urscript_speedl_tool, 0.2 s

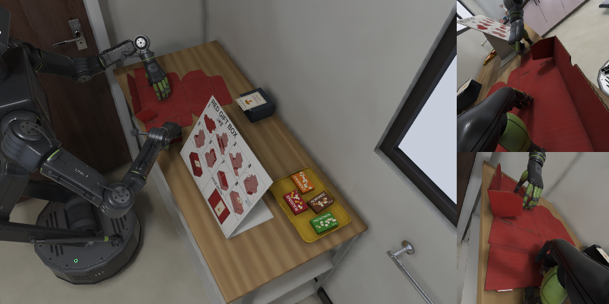R -215 1187 977, 4 99 15, 19 -16 97, 30, tips 15 15 107, 16 76 108, 6 44 74, -10 40 66, -21 39 60. L -307 1172 1258, 2 100 -2, -53 2 84, 96, tips 15 9 123, 22 -102 125, 4 -102 125, -13 -103 122, -28 -101 104. Base. Camera 1188, 2 79 61, 100 -3 0

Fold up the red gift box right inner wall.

speedl(in_tool([0.007, 0.012, -0.008, 0.00, 0.00, 0.00]), a=5) # right
rq_move(182) # right
set_thumb([0.000, 0.000, 0.000]) # right
set_index([0.000, 0.000, 0.000]) # right
set_middle([0.000, 0.000, 0.000]) # right
set_ring([0.000, 0.000, 0.000]) # right
set_little([0.000, 0.000, 0.000]) # right
speedl(in_tool([0.000, 0.000, 0.000, 0.00, 0.00, 0.00]), a=5) # left
rq_move(40) # left
set_thumb([0.000, 0.000, 0.000]) # left
set_index([0.000, 0.000, 0.000]) # left
set_middle([0.000, 0.000, 0.000]) # left
set_ring([0.000, 0.000, 0.000]) # left
set_little([0.000, 0.000, 0.000]) # left
set_base([-0.001, -0.001, 0.00])
